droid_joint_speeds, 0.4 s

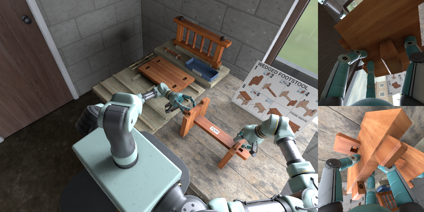R joints 83 44 -84 94 -109 91 112, 534 -177 961, 1 35 -94, 2 94 35, 16, tips 0 -35 146, 4 4 146, -6 4 146. L joints 39 28 -34 57 -72 99 52, 539 113 941, -2 -99 13, -1 -13 -99, 70, tips 0 90 143, 17 -10 147, -17 -10 147. Torso joints 385. Base. Camera -78 -211 1790, 46 43 -78, 70 -71 2

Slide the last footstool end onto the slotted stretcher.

[0.00, 0.00, 0.00, 0.00, 0.00, 0.00, 0.00, 0.81, 0.000, 0.000, 0.000, 0.000, 0.000, 0.000, 0.000, 0.000, 0.000, 0.03, 0.06, -0.02, -0.11, 0.01, 0.15, -0.12, 0.51, 0.000, 0.000, 0.000, 0.000, 0.000, 0.000, 0.000, 0.000, 0.000, 0.000, 0.000, 0.000, 0.000]
